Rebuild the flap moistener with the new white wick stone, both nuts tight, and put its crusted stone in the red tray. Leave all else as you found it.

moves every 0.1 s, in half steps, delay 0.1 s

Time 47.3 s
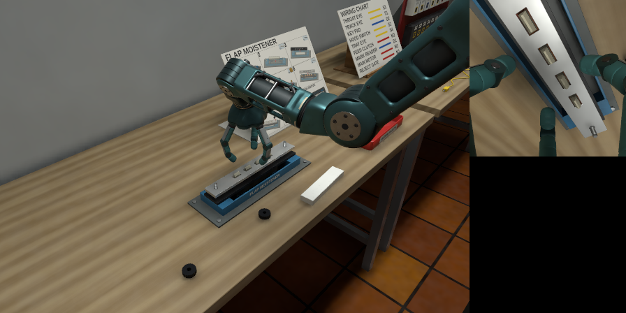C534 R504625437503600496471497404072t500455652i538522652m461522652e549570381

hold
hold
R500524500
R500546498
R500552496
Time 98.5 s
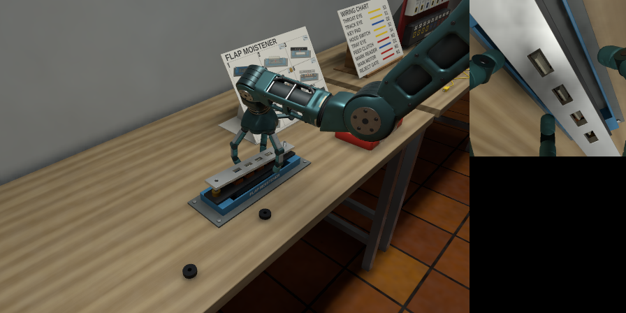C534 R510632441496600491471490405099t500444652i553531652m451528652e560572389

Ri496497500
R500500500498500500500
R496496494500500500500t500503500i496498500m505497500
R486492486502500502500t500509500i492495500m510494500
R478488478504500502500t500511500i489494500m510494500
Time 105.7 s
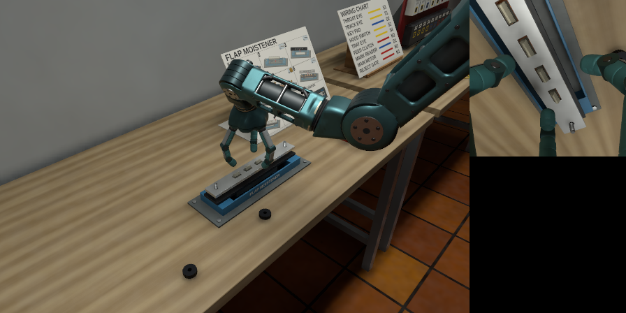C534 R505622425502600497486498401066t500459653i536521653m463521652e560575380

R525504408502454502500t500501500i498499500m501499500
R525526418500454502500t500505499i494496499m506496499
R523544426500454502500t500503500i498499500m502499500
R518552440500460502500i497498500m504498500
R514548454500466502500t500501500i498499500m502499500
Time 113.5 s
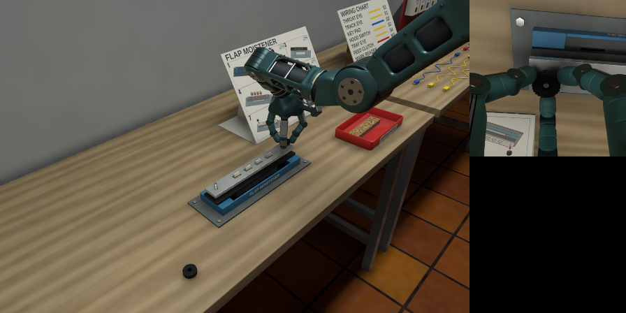C534 R530628456500600500405500468028t500476652i518510651m480511652e558565402

R488500490500478500500t500499499i503502500m499501499
R486500490500474500500t500496499i506503500m495503500
R486502490500474500500t500491499i511506501m490506500
R484502488500474502500t500485499i515509501m485508501
R484500488500474502500t500480499i517510501m483510501
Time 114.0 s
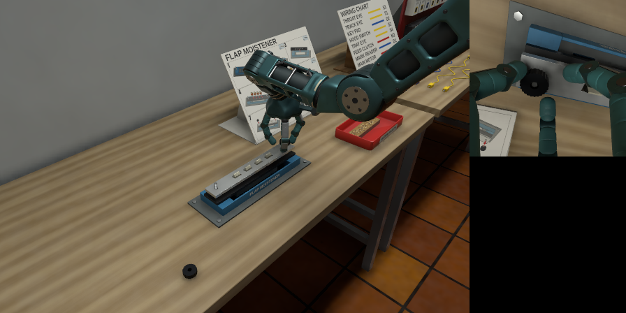C534 R527628453500600500415500448051t500462652i528516652m472516652e559568398

R484500488500476500500t500476498i518510500m483510500
R484500486500480500500t500474497i518510500m483510500
R482500484500482500500t500485500i517510500m483510500
R484500482502484500500t500496502m488507500
R494500476502490500500
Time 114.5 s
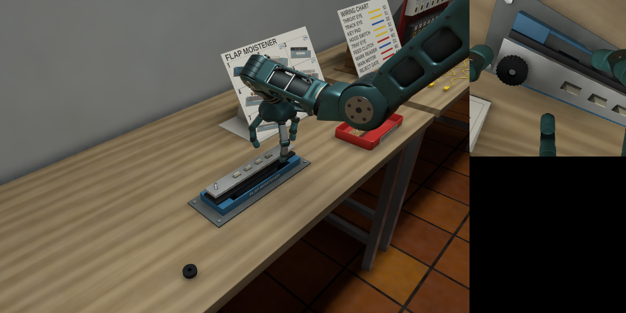C534 R523628449500600500426500433108t500433651i553530653m447530653e559570393

R502500468t500503501
R498500468t500504501
R488500472t500505501
R478500480t500506501
R470500490
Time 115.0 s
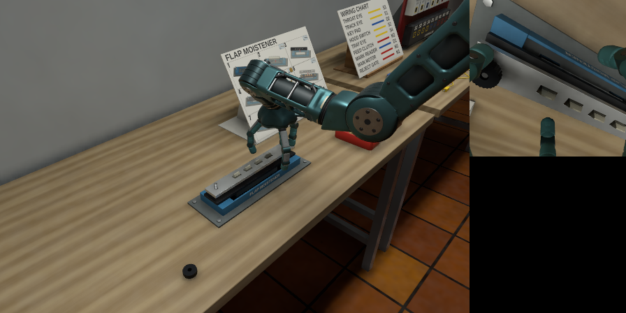C534 R522628442500600501427501432112t500433652i555532652m445532652e561573389

R466500502t500507500
R466500516
R468500530
R478500536t500498500
R496500536t500496500
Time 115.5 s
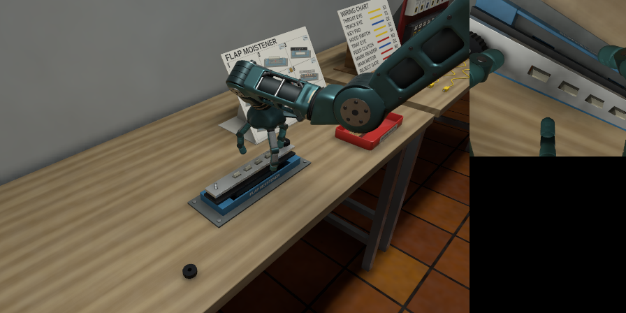C534 R514628444500600500427501432105t500444653i555532652m445532652e554568393

R510500532t500494500
R522500522t500491500
R532500512t500489500
R540500500t500487499
R542502488498504498500t500486499
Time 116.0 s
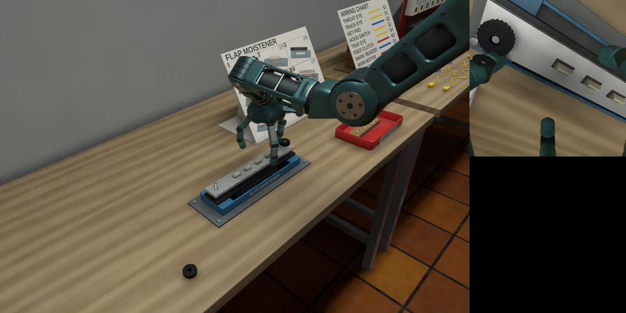C534 R516628450498600502429500430106t500443653i555532652m445532652e557568394

R542504472t500487498
R532500462t500496499
R510498464t500502500
R490500472t500504501
R478502484t500506501
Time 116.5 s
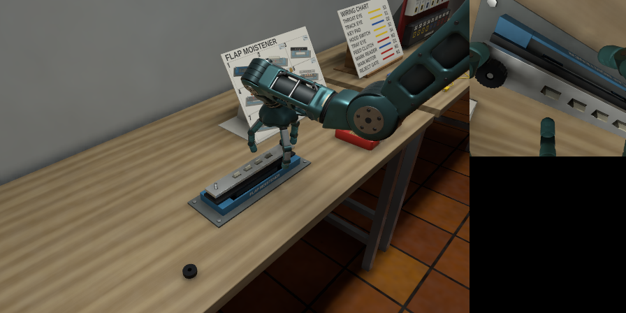C534 R522628442500600501427500432114t500430651i555532652m445532652e561573389

R474502494t500506501
R470500504t500508501
R466498516t500509501
R466500530
R470500542t500503501
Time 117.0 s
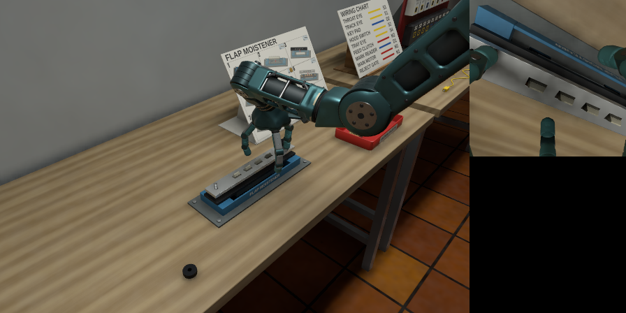C534 R518628441501600500425500434107t500441653i555532652m445532652e557570391

R490504542
R508502534t500495500
R524500520t500492500
R532498510t500491499
R538500498t500488499
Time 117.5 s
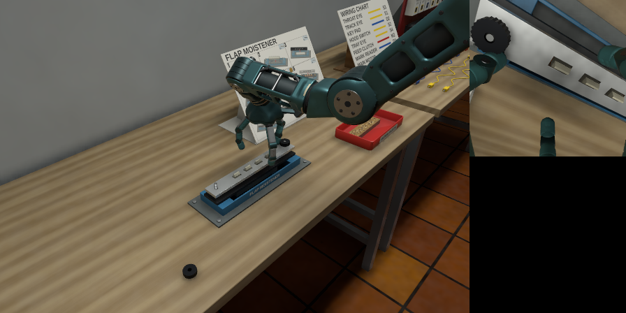C534 R516628449499600501428499431104t500446653i555532652m445532652e555567395

R542502488t500486499
R540502484t500486498
Rt500490498
hold
Rt500502500
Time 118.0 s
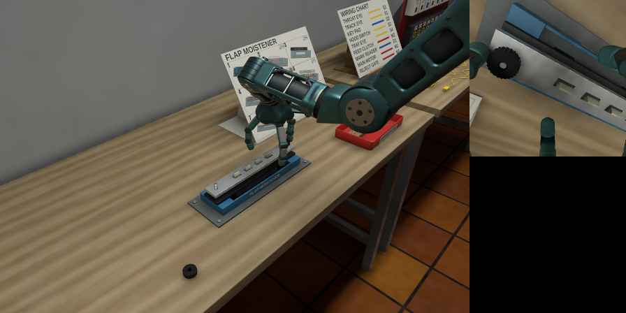C534 R522628448499600500427500432114t500430651i555532652m445532652e559571393

Rt500506501
Rt500507501
R496502504t500508502
R496502502t500509502
R496502500t500509501
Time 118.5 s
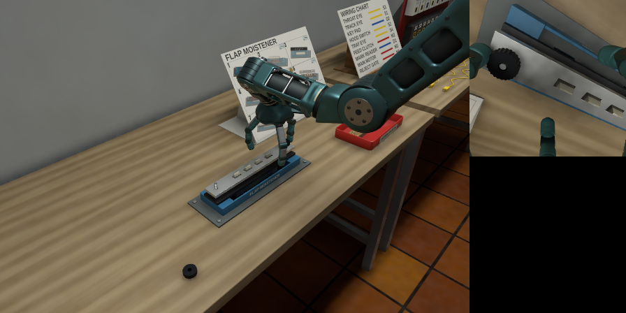C534 R522628448500600500426500432113t500432652i555532652m445532652e559570393

R494502500t500509501
Rt500509501
Rt500509501
Rt500510501
Rt500511500
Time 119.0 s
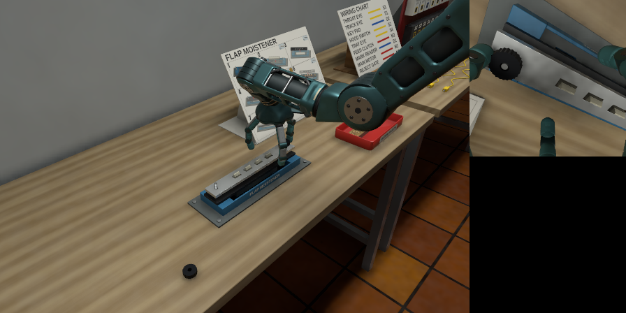C534 R522629449501600500426501433112t500434653i555532652m445532652e558570394

R494500494
R498500484t500511500
R500500472t500511500
R496500466t500513501
R486500466t500514501
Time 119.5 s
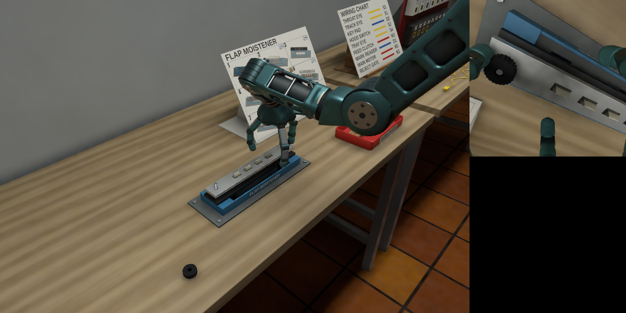C534 R523629445500600500426501433112t500433652i555532652m445532652e560572391

R474500474t500515501
R464500490
R462500506
R470502516t500495500
R480500522t500491500
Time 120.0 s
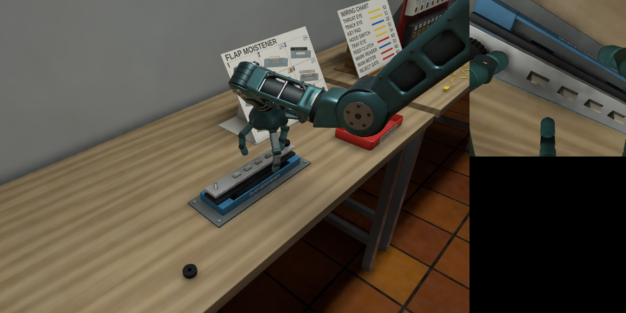C534 R515629443500600500427500432103t500447653i555532652m445532652e556569391

R490498526t500490499
R502498528
R510500526t500492499
R520500520t500490499
R530500510t500490499
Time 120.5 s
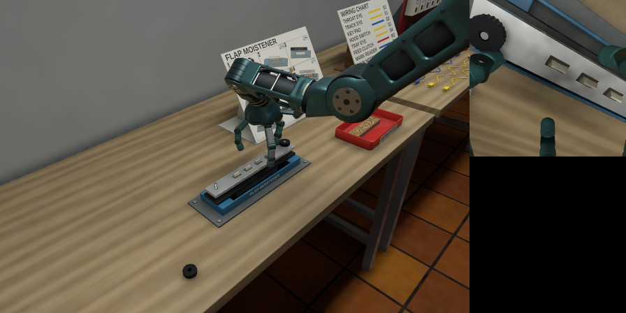C534 R515629449500600500427500432107t500441652i555532652m445532652e554566396

R536500498t500491499
R536500484
R528500472t500498500
R516500466t500502501
R502502468t500505501
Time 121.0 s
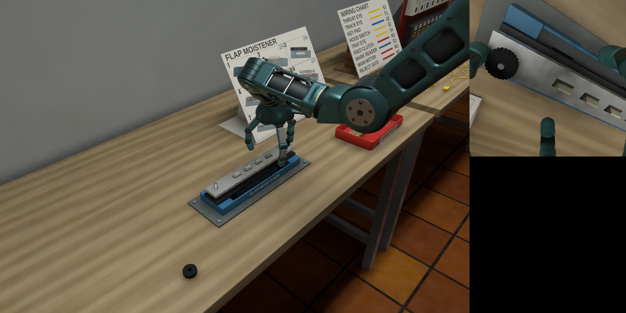C534 R522628447499600500427500432115t500429651i555532652m445532652e559570393

R490502474t500507501
R478502482t500509501
R470500490t500511502
R462498502t500513502
R458498516t500514502
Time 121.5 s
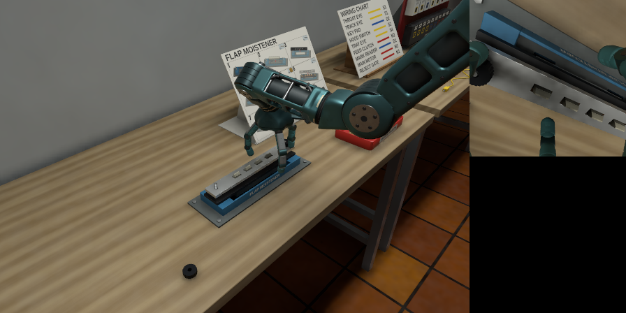C534 R520629441501600499425500434111t500434653i555532652m445532652e558571390

R460498532t500509500
R472500542t500502500
R496504536t500499500
R512500526t500495500
R522498514t500494499
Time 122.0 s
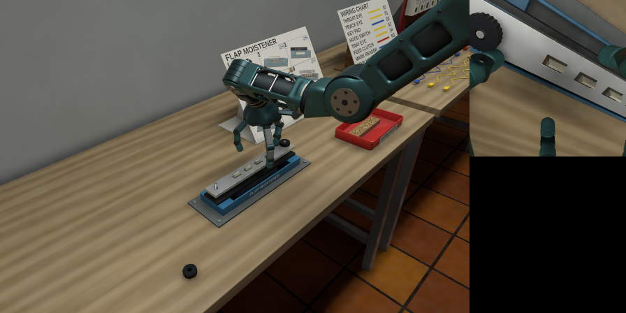C534 R514629448500600500426500432106t500443653i555532652m445532652e553566395

R528498504t500493499
R530502494t500493499
R534504486t500492499
R528502484t500495500
hold
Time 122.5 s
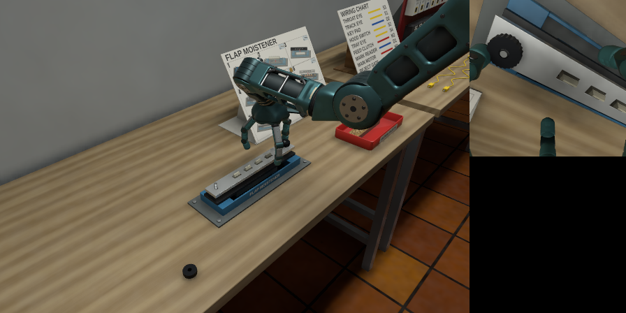C534 R520629449500600500428500431113t500431652i555532652m445532652e558570394

Rt500503501
Rt500505500
R498502498t500506500
R502500488t500507500
R506498474t500508501
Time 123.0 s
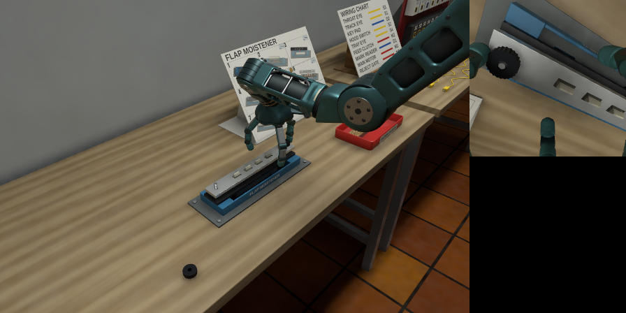C534 R521629448500600500427500432114t500431651i555532652m445532652e559570393

R502498466t500510501
R490498468t500511501
R476500476t500512501
R466500488t500513501
R460498504t500512501
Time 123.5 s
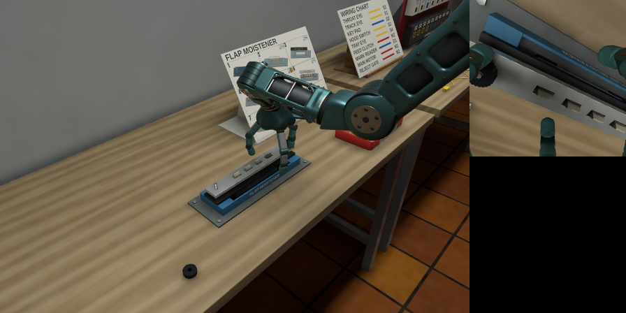C534 R520629441500600500426500433109t500438652i555532652m445532652e559572390

R462498520
R472500530t500501500
R488500528t500494500
R500498526t500493500
R510500522t500493500
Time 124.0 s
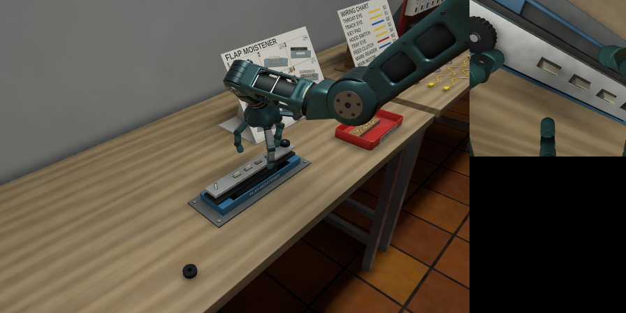C534 R514629447500600500427500432105t500443653i555532652m445532652e553566395

R520500518t500492500
R528500510t500492499
R534500498t500491499
R536502484t500492499
R534502470t500495499
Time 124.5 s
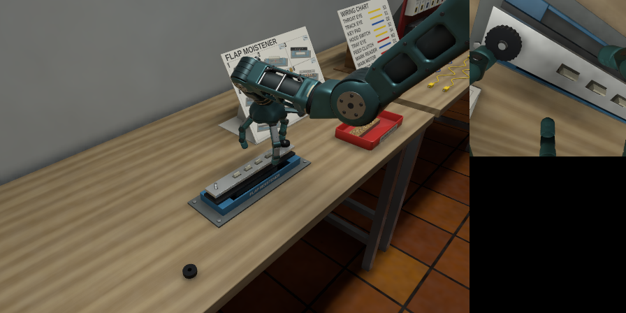C534 R518629450499600500428500431112t500434652i555532652m445532652e556568395

R520500464t500501500
R504500466t500504500
R488500472t500506501
R478502482t500508501
R470500490t500510502
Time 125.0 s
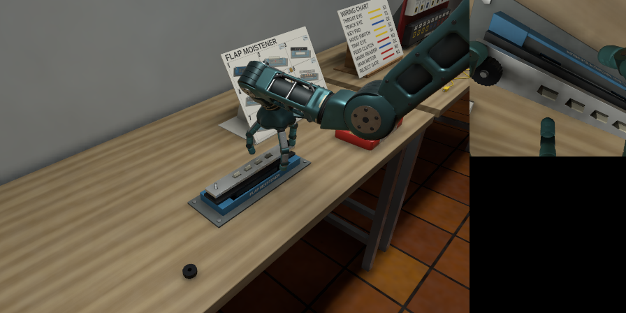C534 R522629442500600500426500432116t500427651i555532652m445532652e560572390

R462498502t500513502
R458498514t500515502
R458498532t500513501
R460500542
R472504526
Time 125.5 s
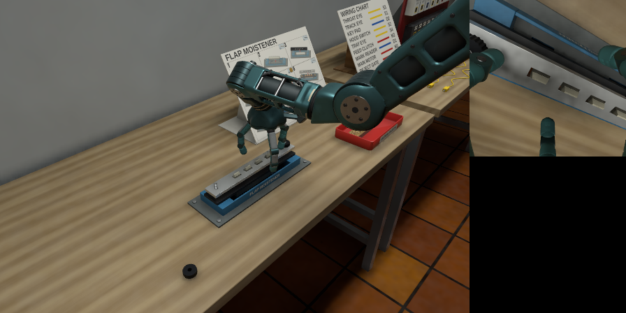C534 R514629445500600501425501433105t500444653i555532652m445532652e553566394

R482502508t500495500
R500498522t500494500
R522498540500496502500t500493500
R542494540500492502500
R558494528500484500500t500504500i497498500m503498500
